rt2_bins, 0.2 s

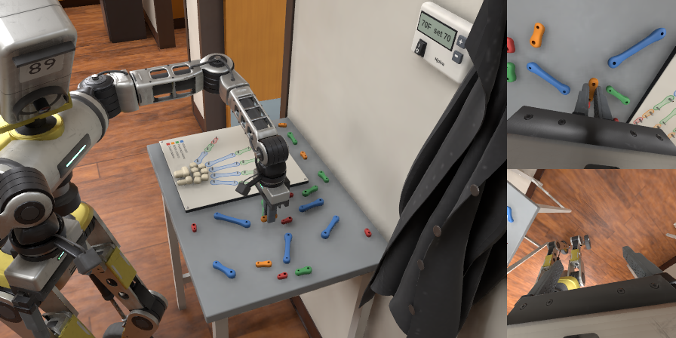R 264 -305 295, 0 0 -100, 0 -100 0, 110. L 484 196 50, 0 1 -100, -61 80 1, 10. Base. Camera 644 -665 910, -18 76 -63, 97 24 1

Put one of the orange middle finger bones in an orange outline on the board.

0 128 128 128 128 128 128 0 122 154 133 128 128 128 254 128 128 128
